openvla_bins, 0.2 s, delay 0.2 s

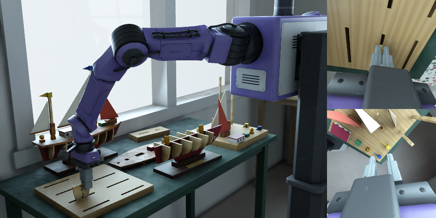R 356 -143 1867, 2 97 24, -9 -24 97, 24. L -253 249 1247, 2 97 24, 71 16 -68, 5. Base. Camera 598, -2 -97 -24

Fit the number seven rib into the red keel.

128 128 128 128 128 128 66 127 119 125 128 128 128 0 128 128 128
